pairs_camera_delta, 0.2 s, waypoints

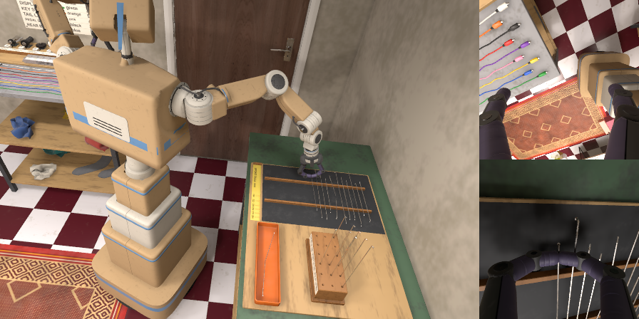R 317 80 1457, 15 74 66, 99 -7 -15, 0, tips 0 -7 130, 0 6 130. L -666 -510 1625, -9 73 68, 88 37 -29, 126, tips 0 75 146, 0 -74 147. Base. Camera 1030, 9 -73 -68

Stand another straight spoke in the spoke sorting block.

R: position x=+0 y=+0 z=+0 grip=+1 thumb thumb_x=+0 thumb_y=+5 thumb_z=-3 index index_x=+0 index_y=-7 index_z=-4 | L: position x=+0 y=+0 z=+0 rotation rx=+0.0 ry=+0.0 rz=-0.1
